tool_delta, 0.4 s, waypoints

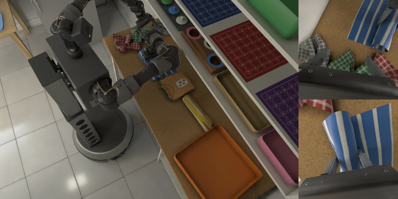R 38 1303 946, -5 99 13, 89 -2 46, 57. L 34 1236 1149, 44 87 -24, -75 20 -63, 110. Base. Camera 2175, 2 90 44, 100 -2 0

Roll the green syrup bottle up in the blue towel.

R500510501534500505487 L500500500 B500500500
